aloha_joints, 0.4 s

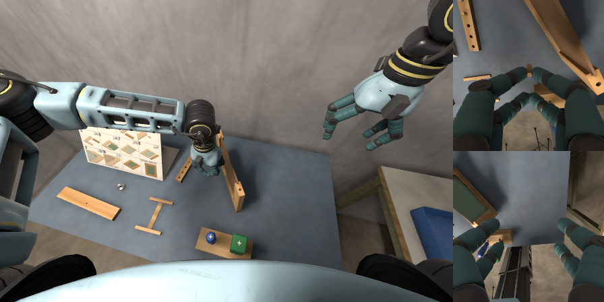R joints 110 72 -81 124 -69 109 -14, 359 -269 449, 0 0 -100, -34 -94 0, 68, tips 19 -42 131, 19 42 131, -19 42 131, -19 -42 131. L joints 99 29 -108 115 -89 75 -27, 383 56 248, 1 0 -100, -37 -93 -1, 3, tips 19 10 131, 19 -8 131, -19 -5 130, -19 6 130. Torso joints 830. Base. Head 0 55. Camera 126 -1 719, 57 0 -82, 0 -100 0
[1.726, 0.506, -1.882, 2.004, -1.556, 1.302, -0.472, 0.02, 0.019, 0.010, 0.131, 0.019, -0.008, 0.131, -0.019, -0.005, 0.130, -0.019, 0.006, 0.130, 1.922, 1.255, -1.420, 2.156, -1.202, 1.902, -0.251, 0.61, 0.019, -0.042, 0.131, 0.019, 0.042, 0.131, -0.019, 0.042, 0.131, -0.019, -0.042, 0.131, 0.830, 0.000, 0.000, 0.000, -0.002, 0.961]

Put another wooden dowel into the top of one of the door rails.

[1.745, 0.200, -1.797, 1.998, -1.494, 1.330, -0.179, 0.00, 0.019, 0.001, 0.127, 0.019, 0.007, 0.124, -0.019, 0.009, 0.124, -0.019, -0.005, 0.124, 1.921, 1.255, -1.420, 2.156, -1.202, 1.901, -0.251, 0.61, 0.019, -0.042, 0.131, 0.019, 0.043, 0.131, -0.019, 0.043, 0.131, -0.019, -0.042, 0.131, 0.830, 0.000, 0.000, 0.000, 0.001, 0.961]
